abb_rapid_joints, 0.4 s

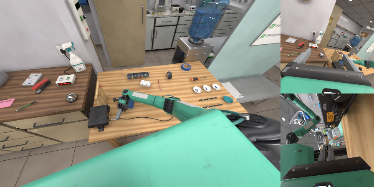R joints 40 12 -65 60 128 -101 163, 429 36 893, -82 57 -3, 3 0 -100, 6. L joints -17 38 70 106 -62 83 -37, 363 613 1222, 84 -54 -7, -52 -83 21, 110. Torso joints 748. Base. Head -20 53. Camera 123 -23 1530, 57 -21 -80, -34 -94 0
T_ROB_R: MoveAbsJ [40.1,12.2,-64.8,60.0,127.8,-101.1,163.2], vmax, fine, tool0;
T_ROB_R: g_MoveTo 6.1;
T_ROB_L: MoveAbsJ [-17.2,37.6,69.8,106.5,-62.4,83.3,-36.9], vmax, fine, tool0;
T_ROB_L: g_MoveTo 110.0;
Set_torso [747.5];
Set_base [0.0,0.0,0.0];
Set_head [-20.0,52.8];

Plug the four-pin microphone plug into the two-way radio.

T_ROB_R: MoveAbsJ [40.3,11.1,-65.0,57.5,127.4,-101.7,161.9], vmax, fine, tool0;
T_ROB_R: g_MoveTo 0.0;
T_ROB_L: MoveAbsJ [-17.2,37.6,69.8,106.4,-62.4,83.3,-36.9], vmax, fine, tool0;
Set_base [0.0,0.1,0.0];
